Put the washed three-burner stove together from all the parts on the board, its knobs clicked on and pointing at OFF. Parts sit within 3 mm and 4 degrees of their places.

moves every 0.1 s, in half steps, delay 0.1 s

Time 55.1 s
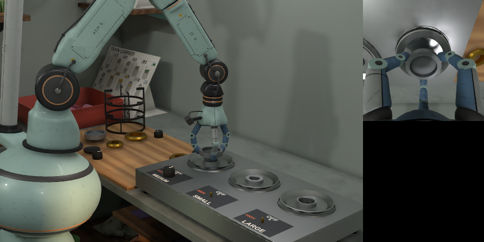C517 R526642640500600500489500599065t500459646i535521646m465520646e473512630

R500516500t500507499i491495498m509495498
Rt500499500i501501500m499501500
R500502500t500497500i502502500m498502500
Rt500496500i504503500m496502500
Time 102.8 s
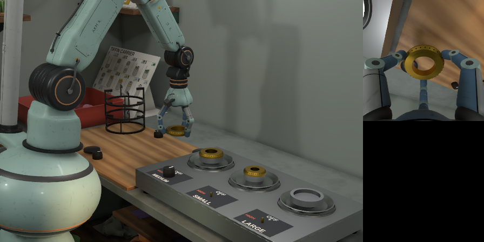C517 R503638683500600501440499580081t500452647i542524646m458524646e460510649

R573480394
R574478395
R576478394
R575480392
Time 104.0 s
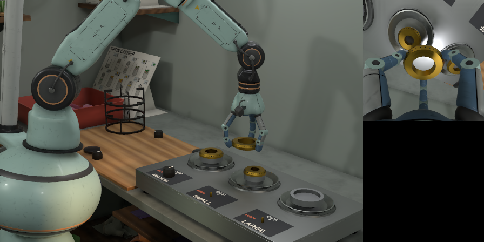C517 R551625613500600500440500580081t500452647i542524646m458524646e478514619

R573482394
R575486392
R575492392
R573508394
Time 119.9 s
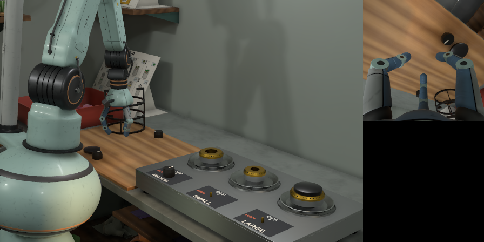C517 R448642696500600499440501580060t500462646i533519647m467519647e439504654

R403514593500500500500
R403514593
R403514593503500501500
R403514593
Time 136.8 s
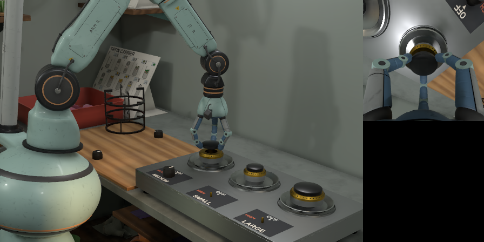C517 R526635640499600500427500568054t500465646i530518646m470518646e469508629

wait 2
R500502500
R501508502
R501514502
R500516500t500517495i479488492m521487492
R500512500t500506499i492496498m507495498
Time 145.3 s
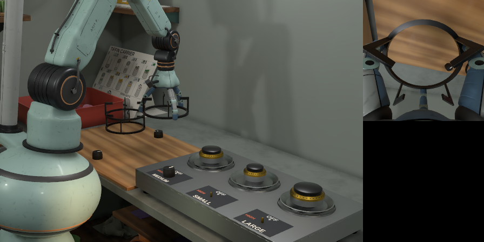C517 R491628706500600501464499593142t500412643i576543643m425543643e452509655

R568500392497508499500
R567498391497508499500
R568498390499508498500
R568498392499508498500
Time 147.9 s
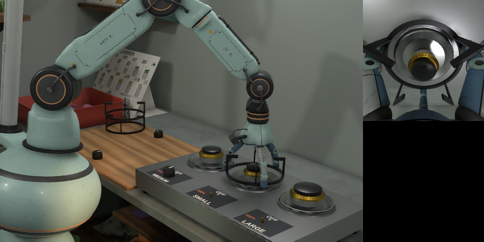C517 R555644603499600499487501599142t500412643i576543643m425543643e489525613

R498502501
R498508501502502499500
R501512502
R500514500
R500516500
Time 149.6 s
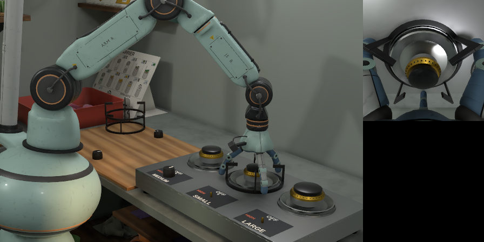C517 R555648603500600500488500599142t500403636i583548637m416549637e491527613

R495438511
R481428529
R468426553498498501500t500499500i501500499m499501499
R451438578498496501500
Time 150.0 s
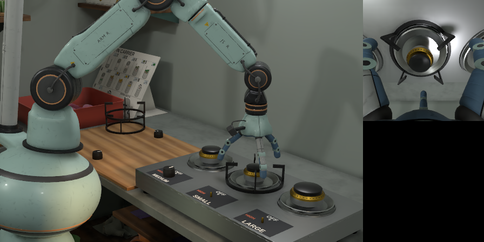C517 R553636606500600500488500599142t500403637i584548637m416548637e485520615

R440456598501496502500
R434476606501496502500
R433488609501496502500
R434496611501496502500
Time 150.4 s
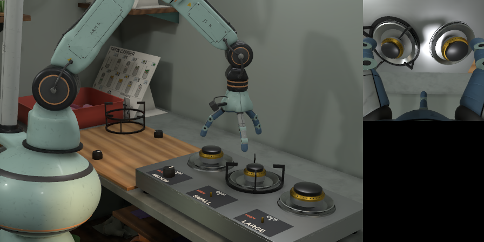C517 R540626626500600499485501599142t500402636i585548636m415549636e472510623

R433500612501496502500
R433504609501496502500
R433504609503496501500
R433504609502496499500
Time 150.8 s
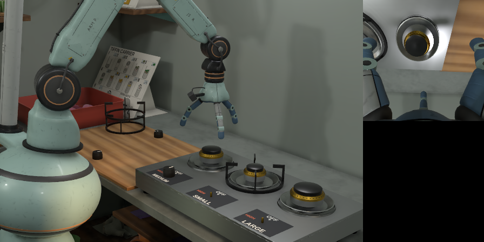C517 R526626650500600499482501598142t500402637i585549636m415549636e464506632

R432506610500496500500
R433504612501496502500
R433504612503496501500
R434504611503496501500
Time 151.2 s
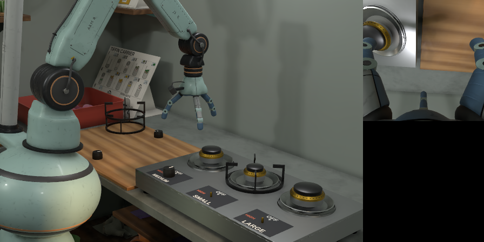C517 R511626675500600499479502598142t500402637i585549636m415549636e457505640

R433506609501496502500
R433506609501496502500
R434504611503494501500
R433504612
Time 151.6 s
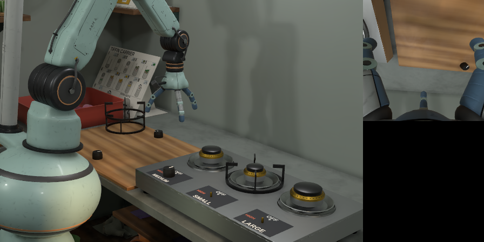C517 R496627699501600499477501597142t500402637i585549636m415549636e454507650

R433506612501496502500
R434506611501496502500
R434506611503496501500
R432504610503496501500
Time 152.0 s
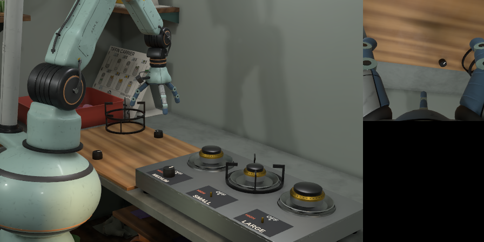C517 R481628723500600499473501596142t500402637i585549636m415549636e450513663

R432504610501496502500
R433506612501496502500
R433506612503496501500
R433504612503496501500
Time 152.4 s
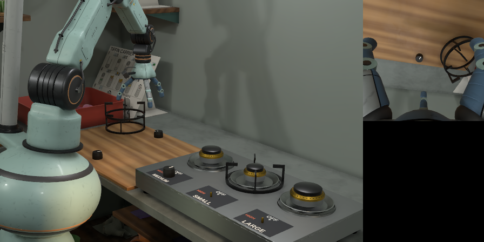C517 R466629747500600499471501596142t500402637i585549636m415549636e445522677

R435504608502496499500
R442508596502496499500
R452512580503496501500
R467518555
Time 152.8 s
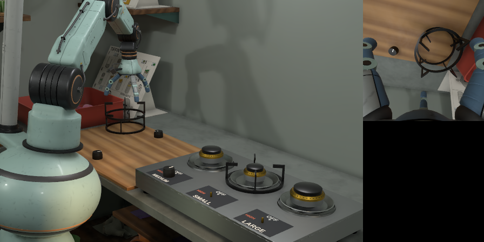C517 R452630770500600499468501595142t500402637i585549636m415549636e438538691

R480524535
R489520517
R496514505
hold
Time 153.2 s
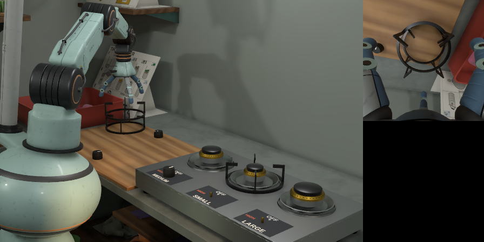C517 R447634779500600500467500594142t500402637i585549636m415549636e435548697

R502502499
hold
hold
hold
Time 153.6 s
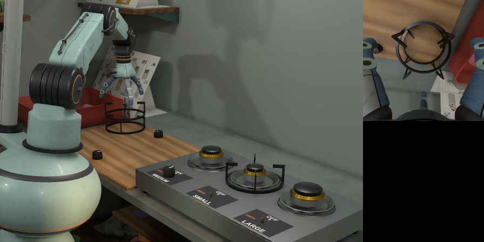C517 R447635779500600500467500594142t500402637i585549636m415549636e435548697

R501512502
R503524501
R502538499500498500500
R500546500t500503502m500499501
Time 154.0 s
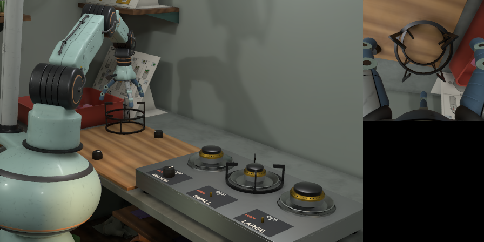C517 R447639779500600500467500594142t500402637i585549636m415549636e435549697

R500550500t500508504i494497504m506496504
R500546500t500505503i496498503m504498503
R500538500i497499503m503498503
R500524500t500503502i496498502m505497503
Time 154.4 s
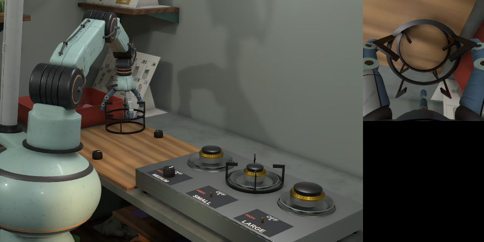C517 R447649779500600500466500594142t500407640i581547639m419547639e435554699

R500512500t500503502i498499502m503498502
R500506500t500506504i494497504m505497504
Rt500506502i490494505m510494505
Rt500515505i478488508m521488508
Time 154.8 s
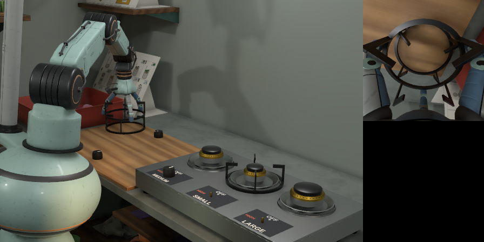C517 R447651779500600500466500594142t500411642i578545641m423545642e435556700

Rt500520506i472484509m527484508
hold
R500500500i474484508
R500494500
R501486497i474483508
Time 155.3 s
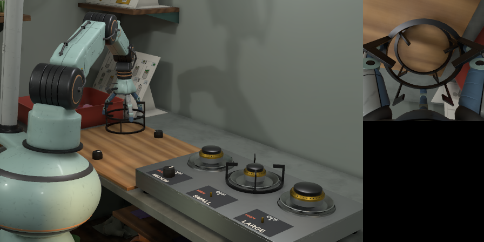C517 R447651779500600500466500594142t500412643i576545642m425543643e435556700

R503468493
R510452486
R526446463500502500500
R542450436
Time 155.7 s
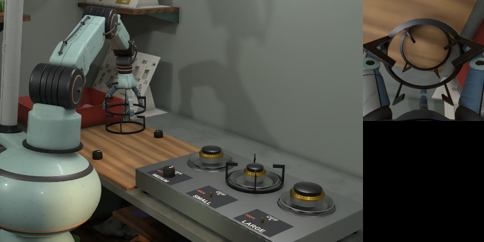C517 R448644777500600500466500594142t500412643i576544642m425543643e436551698

R557462412498502501500
R566474396498504501500
R570484389
R572490387
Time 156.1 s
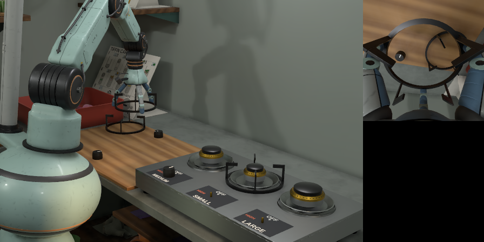C517 R461637757500600501468499595142t500412643i576544642m425543643e442533686

R572494387497504499500t500520506i475483508
R571494390
R571494390497504499500
R572494387
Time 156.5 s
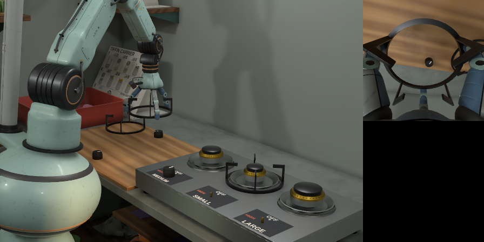C517 R477636732500600500470500595142t500412643i576544642m425543643e449520672

R572494387500504500500
R573494389
R571494390497504499500
R571494390
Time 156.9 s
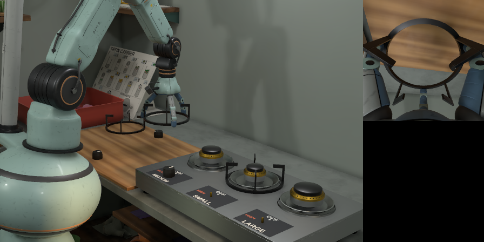C517 R493635708500600501473499596142t500412643i576544642m425543643e455513659

R573494389497502499500
R573494389498504501500
R571494390i475482508m524485507
R571494390499504498500
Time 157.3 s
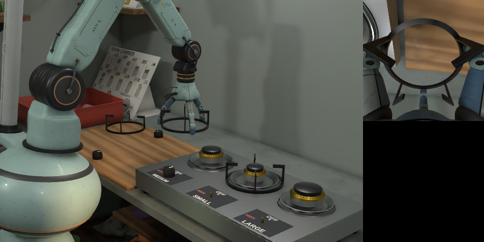C517 R508634683499600500475499597142t500412643i576544642m425543643e460509647

R573494389
R573494389497504499500
R573494389
R573496389499504498500
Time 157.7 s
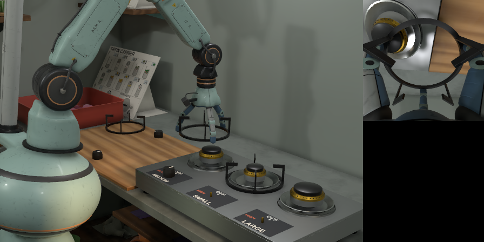C517 R524633659499600500478500597142t500412643i577543642m426543643e466509638

R573496389499504498500
R573494389
R572494392498502501500
R576494390497504499500
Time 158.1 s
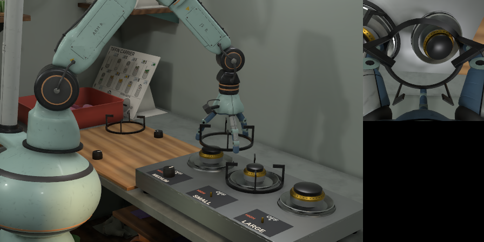C517 R540631635500600500479500598142t500412643i577543642m426543643e474512628

R574496388499504498500
R573496389499504498500t501521506i475482508m523486507
R571496390499504498500
R571494390497504499500
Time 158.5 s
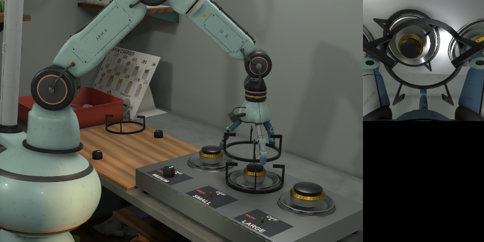C517 R556631610499600500482500598142t500412643i577543642m426543643e483518617

R573494389
R571498390499504498500
R570508389
R568518392499504498500
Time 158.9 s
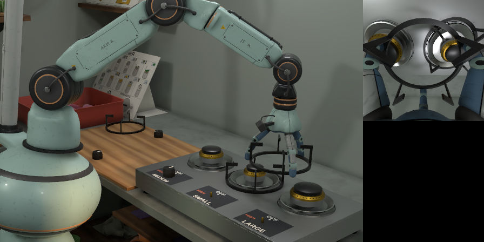C517 R571630586499600500485500599142t500412642i577543642m426543643e493530605

R557534412
R543546435
R528548462t501522507m522486507
R513542484
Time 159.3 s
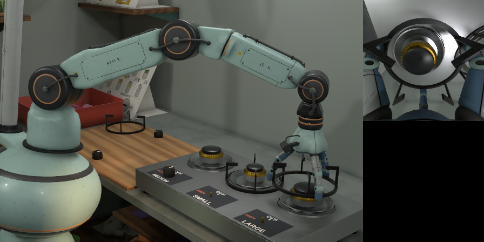C517 R582638568499600500486500599142t500412642i577543642m426543643e502550593

R504530495
R500516500
hold
R499500503
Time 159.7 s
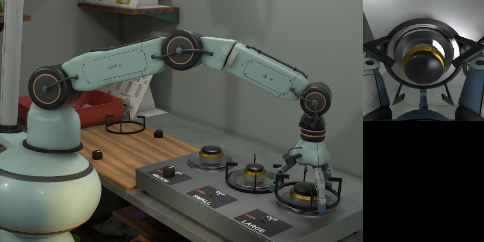C517 R583644567500600499486501599142t500412643i577543642m426543643e504556592

hold
hold
hold
R500504500
R500508500t501522507m521486507
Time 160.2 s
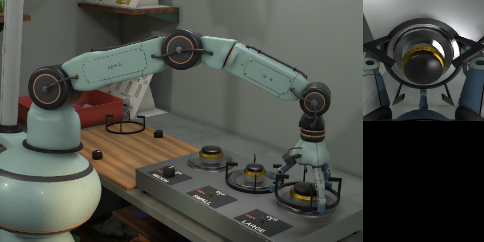C517 R583644567500600499486501599142t500412643i577543642m426543643e504556592

R501512502t501522507
R501514502t501522507
R498514501t501522506
R498514501t501517505i482487507m516489506
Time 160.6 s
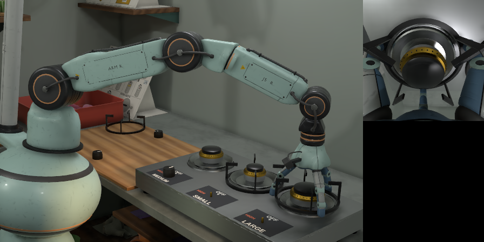C517 R583647567500600499486501599142t500412643i577543642m425542643e505557592

R500512500t500505502i494496503m505497502
Rt500499499i501501499m499501499
Rt500497498i503501498m497502498
R500502500t500495497i504502497m496502497
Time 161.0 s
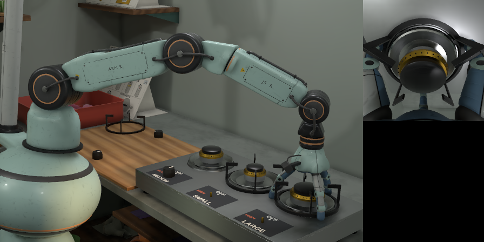C517 R583649567500600499486501599142t500411642i578544641m424543642e505558592

Rt500491494i507505494m492505494
Rt500494496i505504496m491506493
Ri502502498m494504495
R500498500m499501499
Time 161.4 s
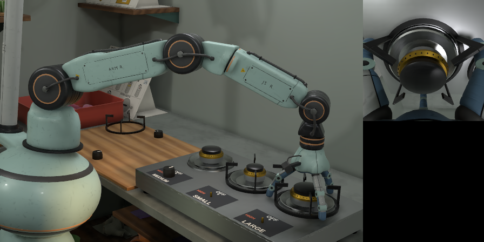C517 R583649567500600499486501599142t500403637i584548637m416548636e505558592

R500490500m501499501
R500476500
R498456504
R494440509
